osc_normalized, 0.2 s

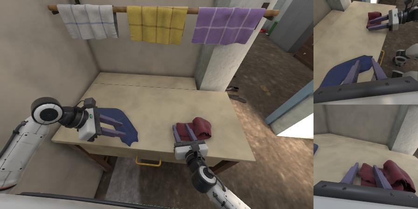R 472 -83 803, 92 21 -33, 22 -98 0, 57. L 389 192 878, 28 -50 -82, -87 -49 0, 44. Base. Head 6 49. Camera 148 8 1339, 66 7 -75, 10 -100 0

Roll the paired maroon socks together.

[0.000, 0.000, -0.017, 0.000, 0.000, -0.007, 0.11, 0.000, 0.000, 0.000, 0.000, 0.000, 0.000, 0.32, 0.000, 0.000, 0.000, 0.000, 0.000]
